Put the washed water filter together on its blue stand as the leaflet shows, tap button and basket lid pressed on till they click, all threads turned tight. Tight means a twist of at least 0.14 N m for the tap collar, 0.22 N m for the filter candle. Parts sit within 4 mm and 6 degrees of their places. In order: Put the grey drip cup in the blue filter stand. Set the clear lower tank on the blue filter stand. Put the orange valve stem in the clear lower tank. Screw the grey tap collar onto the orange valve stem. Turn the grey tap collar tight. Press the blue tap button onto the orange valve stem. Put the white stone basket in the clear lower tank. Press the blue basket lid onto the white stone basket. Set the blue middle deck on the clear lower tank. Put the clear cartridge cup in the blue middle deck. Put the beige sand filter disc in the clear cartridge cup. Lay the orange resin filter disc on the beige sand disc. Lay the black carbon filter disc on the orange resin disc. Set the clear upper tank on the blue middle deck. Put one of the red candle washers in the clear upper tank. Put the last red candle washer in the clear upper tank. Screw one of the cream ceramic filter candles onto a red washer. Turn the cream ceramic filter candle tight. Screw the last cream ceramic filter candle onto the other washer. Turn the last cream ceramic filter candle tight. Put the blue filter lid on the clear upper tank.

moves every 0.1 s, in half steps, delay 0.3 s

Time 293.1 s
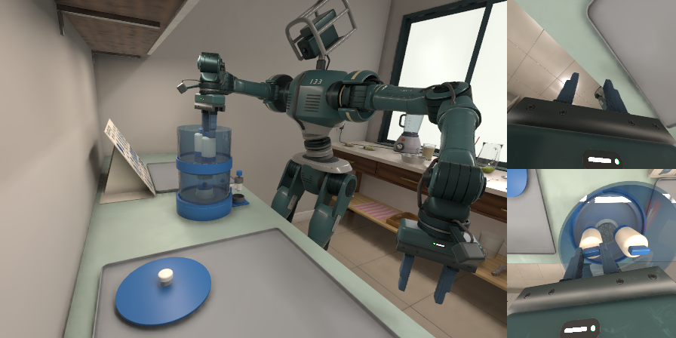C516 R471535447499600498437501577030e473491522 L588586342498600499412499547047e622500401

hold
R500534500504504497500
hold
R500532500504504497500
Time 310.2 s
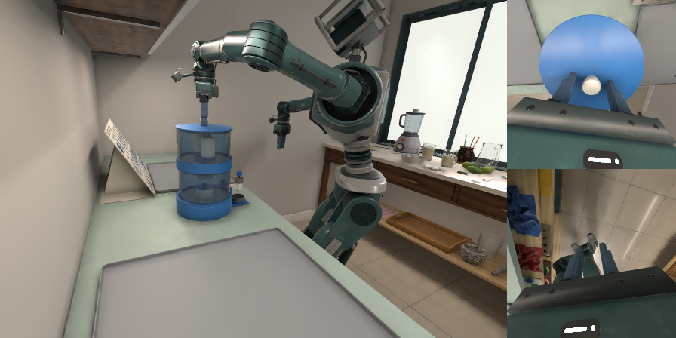C516 R547569582499600500558500581030e610502622 L466527456501600500483500598056e510477396

L563482514
L581492522
L589498533
L592500544
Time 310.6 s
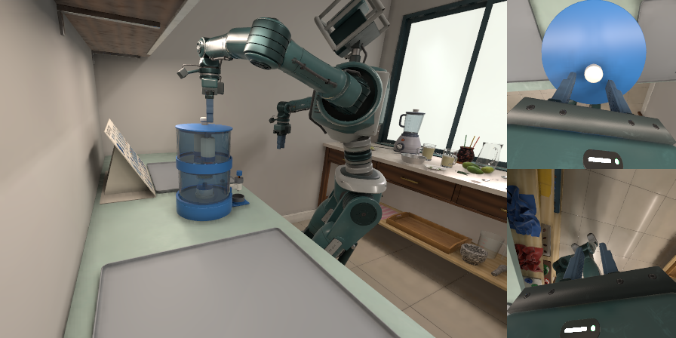C516 R547569582499600500558500581030e610502622 L472523457500600500483500598056e512476395

L595500548
L592500549e495476522
L585500545e493474528
L573500538e492478530
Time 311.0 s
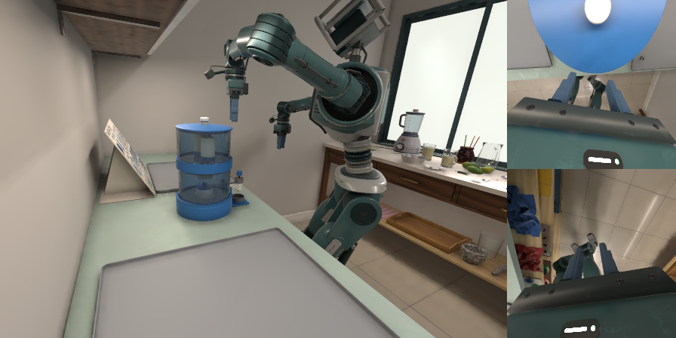C516 R547569582499600500558500581030e610502622 L492523465500600500483500598056e513474393

L555500528
L535500519
L518500510
hold
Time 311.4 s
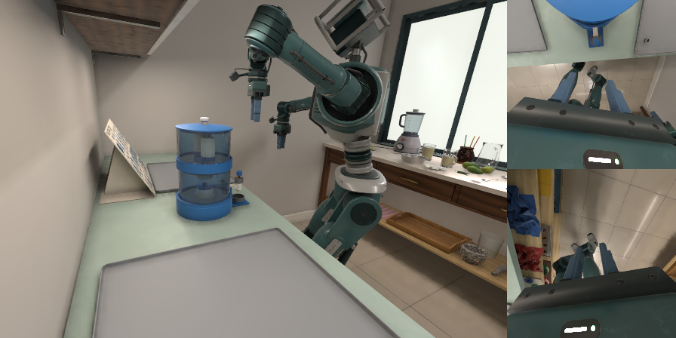C516 R547569582499600500558500581030e610502622 L510523474500600500483500598056e512469399

hold
hold
hold
hold
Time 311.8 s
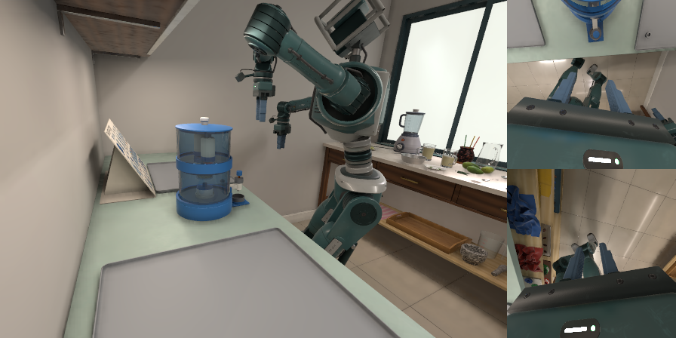C516 R547569582499600500558500581030e610502622 L513523476500600500483500598056e511467401

hold
hold
hold
hold
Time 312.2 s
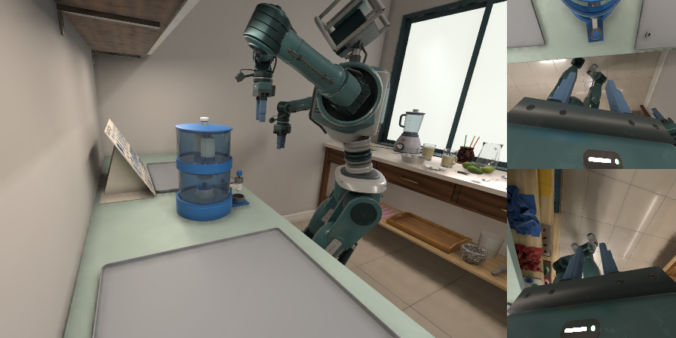C516 R547569582499600500558500581030e610502622 L513523476501600500483500598056e511467401

hold
hold
hold
hold
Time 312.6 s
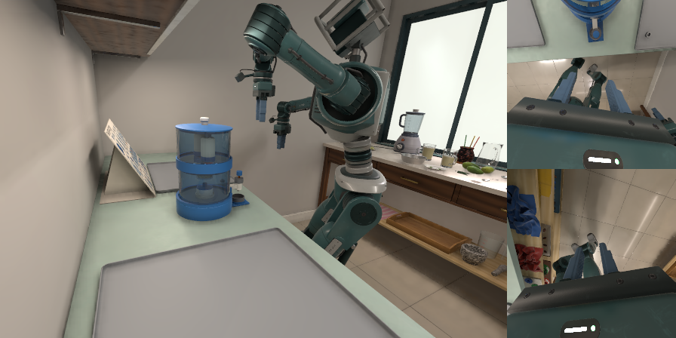C516 R547569582499600500558500581030e610502622 L513523476501600500483500598056e511467401

done
